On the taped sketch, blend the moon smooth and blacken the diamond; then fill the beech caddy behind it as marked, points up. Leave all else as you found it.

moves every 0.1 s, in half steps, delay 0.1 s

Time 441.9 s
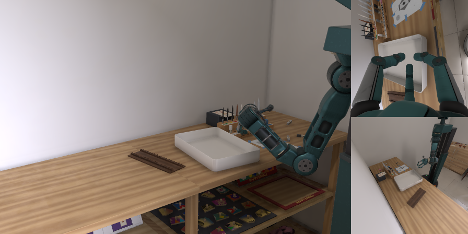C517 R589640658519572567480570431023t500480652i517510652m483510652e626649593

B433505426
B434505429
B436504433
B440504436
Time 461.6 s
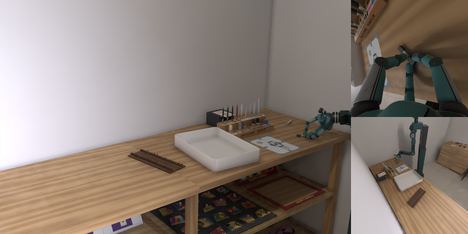C517 R678679756435572524567569475014t500485653i513508653m487508653e718653672

Rt500508495i488493492m512493492
Rt500512492i481489487m519489487
Rt500511494i480489487m520489487
hold
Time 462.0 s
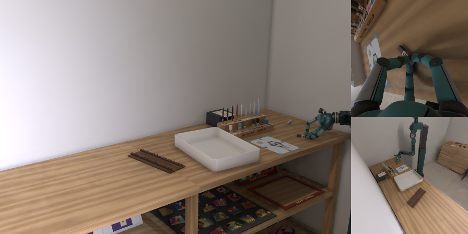C517 R678680756435572524567569474004t500496646i512507652m488507652e718653672

Rt500502499
hold
hold
R490474500507492493500
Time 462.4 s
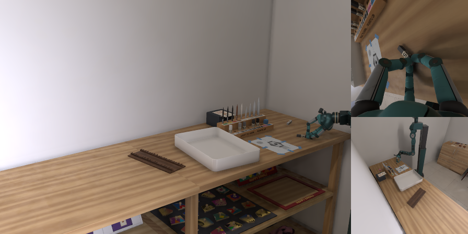C517 R678680756435572524567569474003t500498646i512507652m488507652e718653672

R478452500517484485500
R459456500531472475500
R445470500541462467500
R437478500548458462500
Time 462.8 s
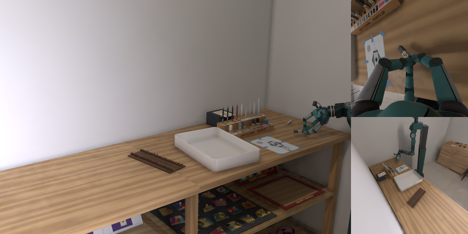C517 R670671756444578528581558503003t500498646i512507652m488507652e718653677

R433480499549456465500
R431482501549454467500i480489487
R430480505549454467500i480489487
R425482508549456469500i480489487
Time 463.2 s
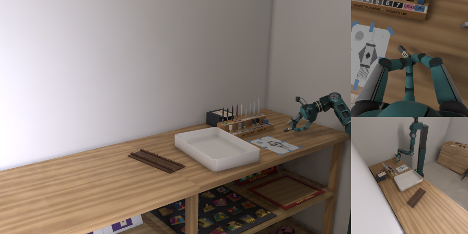C517 R655667757454579541584525548003t500498646i512507652m488507652e715653685

R421484509551456469500i480489487
R420486503553456469500i480489487
R421484497555458470500i480490487m520490487
R422484493556460472500i480490487m520490487
